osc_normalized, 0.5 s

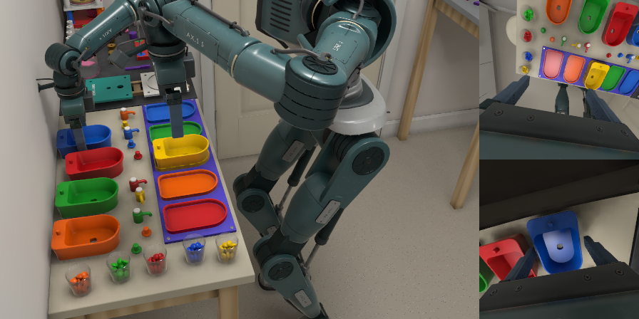R 595 -46 41, 0 -1 -100, 1 -100 1, 93. L 390 240 260, 0 0 -100, 0 -100 0, 110. Base. Camera 456 1056 801, -18 -76 -63, -97 23 0

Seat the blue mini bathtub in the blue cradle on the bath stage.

[0.001, 0.000, -0.053, 0.000, 0.000, 0.000, -0.69, 0.000, 0.000, 0.000, 0.000, 0.000, 0.000, -1.00, 0.000, 0.000, 0.000]
